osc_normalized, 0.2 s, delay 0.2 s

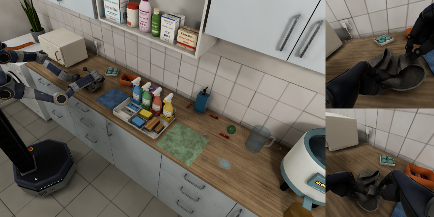R 645 -10 95, -28 34 -90, 77 64 1, 0, tips 16 48 124, 15 65 125, 7 45 63, -10 42 56, -22 41 51. L 579 62 17, 31 -28 -91, -69 -72 -1, 0, tips 18 -38 126, 18 -54 127, 7 -44 65, -10 -41 58, -22 -41 53. Base. Camera 334 -1471 1197, 41 58 -70, 85 -52 7

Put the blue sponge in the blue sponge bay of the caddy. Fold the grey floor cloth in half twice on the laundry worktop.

[0.000, 0.012, 0.065, -0.015, -0.011, -0.052, 1.00, 0.000, 0.000, 0.000, 0.000, 0.000, 0.000, 0.000, 0.000, 0.000, 0.000, 0.000, 0.000, 0.000, 0.000, 0.000, 0.000, 0.043, 0.096, 0.009, 0.000, -0.051, 0.99, 0.000, 0.000, 0.000, 0.000, 0.000, 0.000, 0.000, 0.000, 0.000, 0.000, 0.000, 0.000, 0.000, 0.000, 0.000, 0.000, 0.000, 0.000]
